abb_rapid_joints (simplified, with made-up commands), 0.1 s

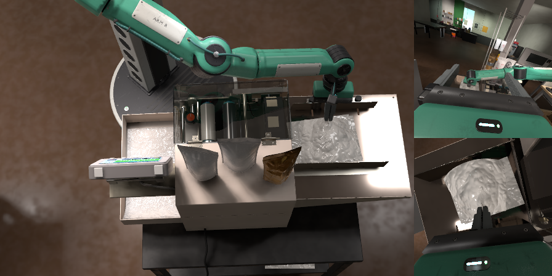R joints 63 -13 -89 36 -137 80 108, 701 66 994, 27 -33 -91, -76 -65 1, 2. L joints -27 51 45 139 -67 44 -27, 423 330 1424, 69 -72 -7, -72 -69 11, 110. Torso joints 910. Camera 955 -613 2668, -27 21 -94, 73 69 -5
T_ROB_R: MoveAbsJ [63.1,-13.4,-89.0,36.2,-136.7,80.3,107.7], v10, fine, tool0;
T_ROB_R: g_MoveTo 1.7;
T_ROB_L: MoveAbsJ [-27.0,50.9,44.7,138.9,-67.1,43.9,-26.6], v10, fine, tool0;
T_ROB_L: g_MoveTo 110.0;
Set_torso [910.3];

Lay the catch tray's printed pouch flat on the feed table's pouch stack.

T_ROB_R: MoveAbsJ [62.6,-13.6,-89.0,35.4,-136.6,79.3,107.0], v40, fine, tool0;
T_ROB_R: g_MoveTo 9.7;
